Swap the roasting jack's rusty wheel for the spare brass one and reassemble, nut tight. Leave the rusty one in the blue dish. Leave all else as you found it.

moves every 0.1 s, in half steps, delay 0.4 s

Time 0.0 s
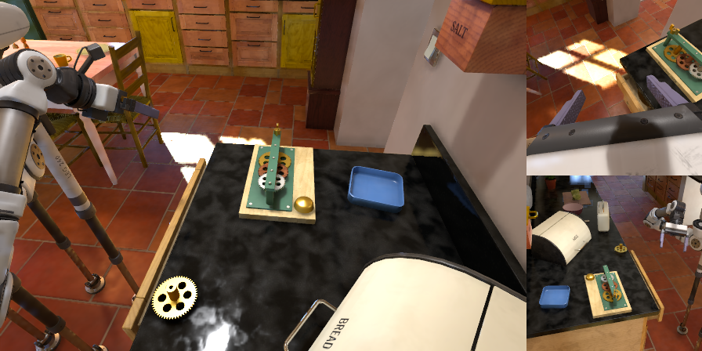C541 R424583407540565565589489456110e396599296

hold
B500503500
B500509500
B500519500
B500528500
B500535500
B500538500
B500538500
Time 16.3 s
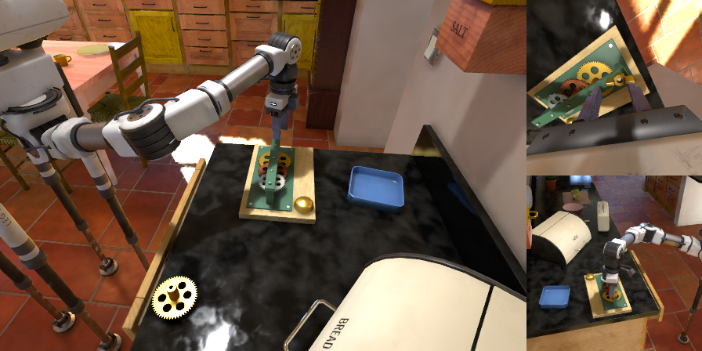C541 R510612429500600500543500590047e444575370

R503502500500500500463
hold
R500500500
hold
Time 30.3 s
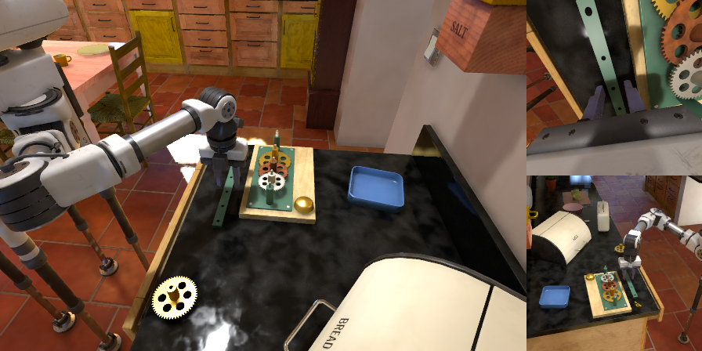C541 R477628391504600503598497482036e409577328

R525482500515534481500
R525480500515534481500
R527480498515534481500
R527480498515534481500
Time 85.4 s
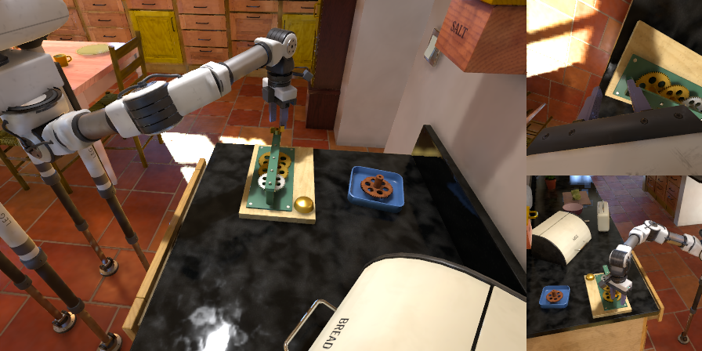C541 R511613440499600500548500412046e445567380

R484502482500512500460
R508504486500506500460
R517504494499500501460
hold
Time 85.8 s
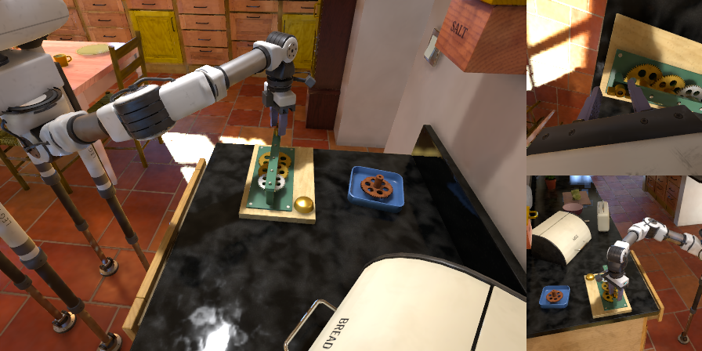C541 R509613434500600501537501407046e443566374

hold
hold
hold
hold
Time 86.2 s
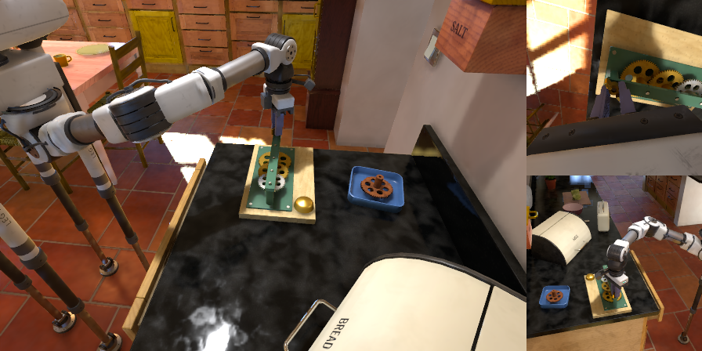C541 R509613431499600500533501406017e442566372

R503502500499546499500
R503502500499590499500
R503502500499618499500e499498501
R504502499499620499500
R503502497499622499500
R503502497499622499500e501502499
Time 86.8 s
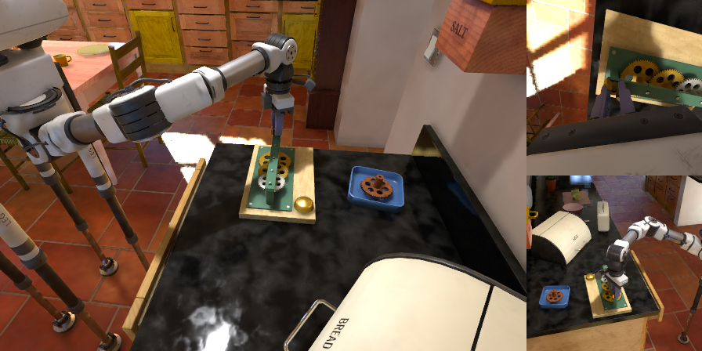C541 R509613431499600501515501401016e442565372

R503502497497622500500
R503502497499622501500
R503500497499622501500e501504501
R501500496499622501500
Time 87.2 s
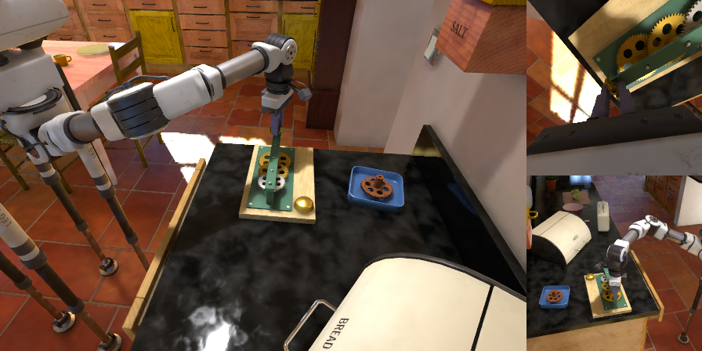C541 R509613432500600501438501422016e441564372

R501500496499620501500e499498501
R500500497499612501500
R500500497499576501500
R500500497499538501500
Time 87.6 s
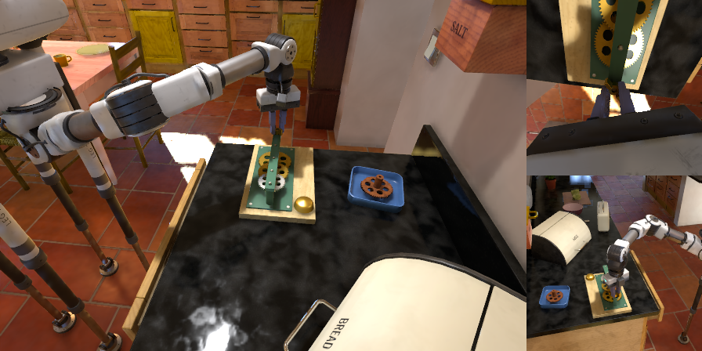C541 R509613432500600501400500494016e442565372

hold
hold
R500500497500508500540
R500500497500508500540
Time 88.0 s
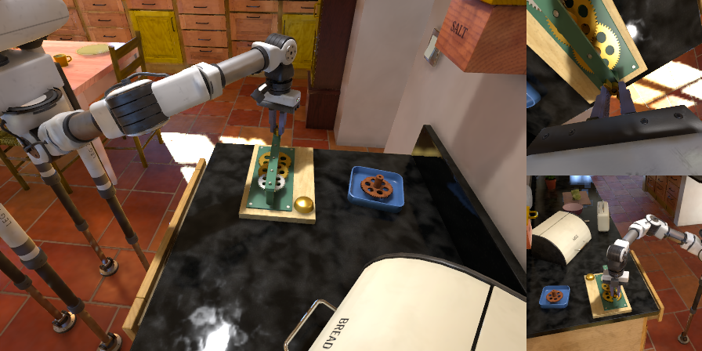C541 R510613432500600501414500551017e441563372

R500500497499508501540
R500500497499506501540
R500500503500504500529
hold
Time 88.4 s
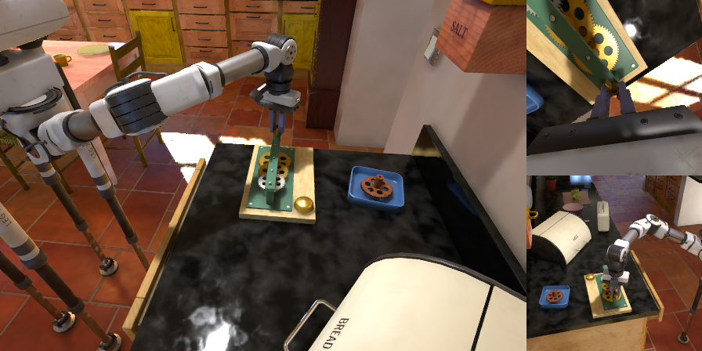C541 R510613432500600501415500552017e441563372

hold
R500500500500500500500
R500498500
R500490500
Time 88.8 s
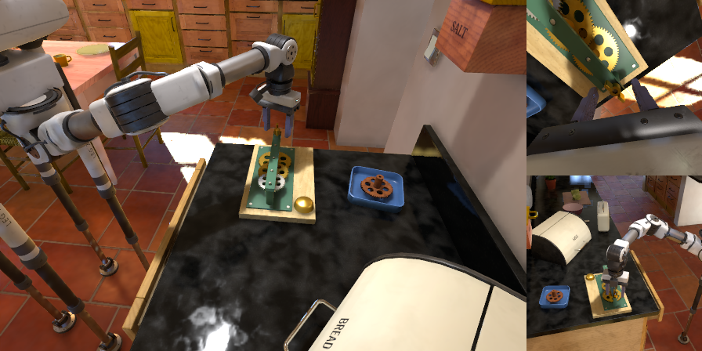C541 R510613431500600500416500555060e441563373

R499476501
R493454499500496500500
R486440497500490500500
R472442492500480500500
R459452491500472500500
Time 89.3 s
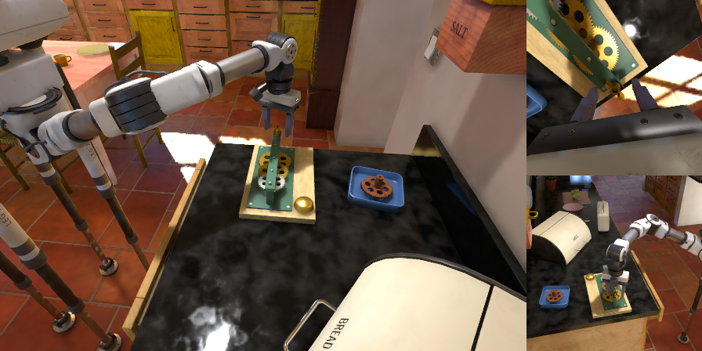C541 R510611431500600500416500555060e441562373

R452462489500468500500
R452466489500468500500
R462476494499474501500
R476484496499482501500
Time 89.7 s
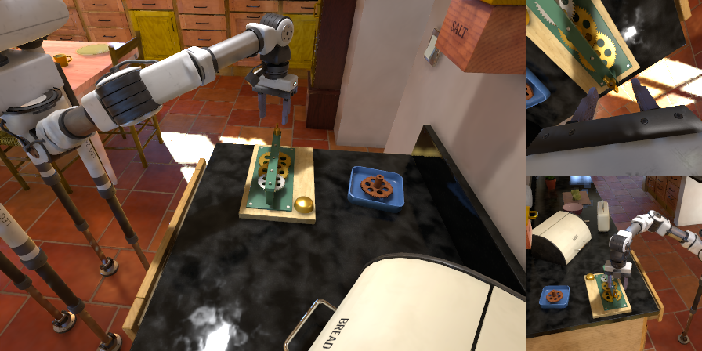C541 R504600430500600500410500544060e437557371

R489492500
R496498499
hold
hold
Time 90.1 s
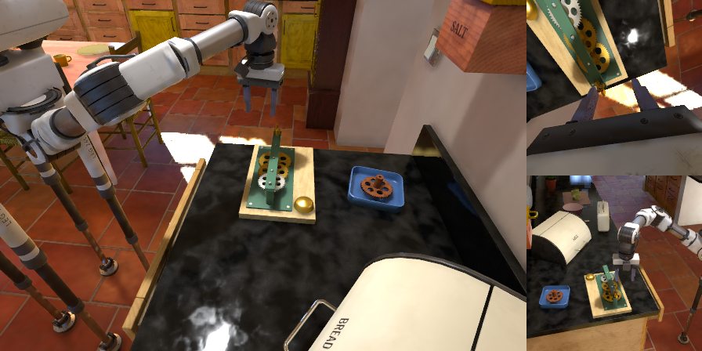C541 R497595429500600500404500527060e433554367

hold
hold
hold
hold
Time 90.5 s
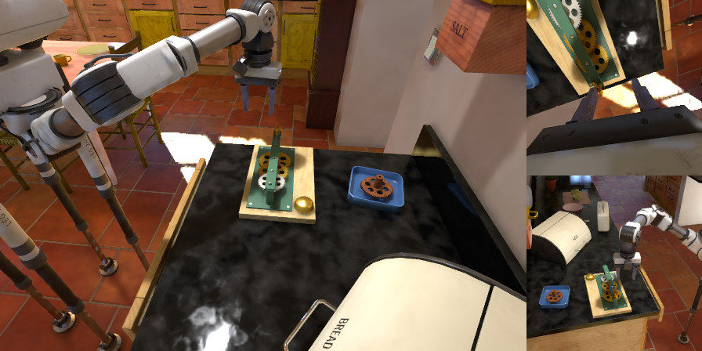C541 R496595429500600500403500526060e433554366

hold
hold
hold
hold
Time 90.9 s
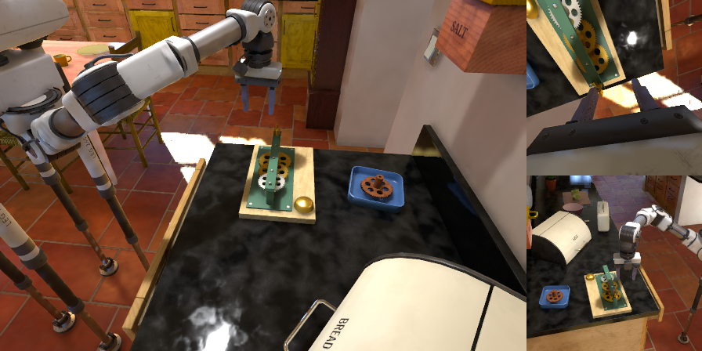C541 R496595429500600500403500526060e433554366

hold
hold
hold
hold
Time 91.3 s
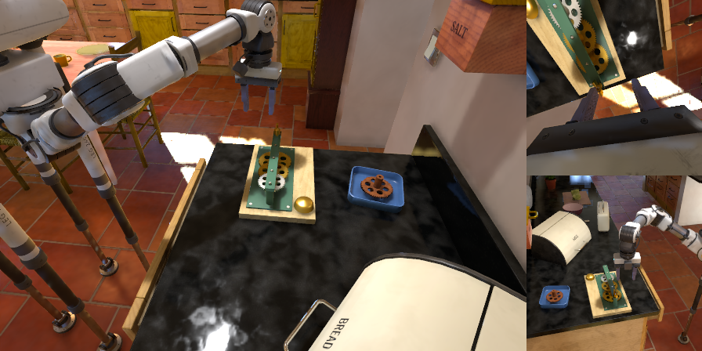C541 R496595429500600500403500526060e433554366

done
